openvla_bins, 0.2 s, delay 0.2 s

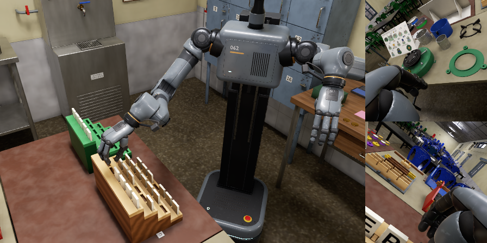R -244 129 1108, -22 88 42, -80 8 -60, 16, tips 17 31 124, 25 63 124, 6 63 124, -13 40 66. L 422 24 1002, -1 83 56, 32 -53 79, 96, tips 17 13 122, 29 -106 123, 6 -107 125, -18 -107 121. Camera 954, 1 -83 -56

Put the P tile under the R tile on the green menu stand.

130 132 126 128 128 128 43 128 128 128 128 128 128 128 128 128 128 128 128 128 128 128 128 128 128 255 128 128 128 128 128 128 128 128 128 128 128 128
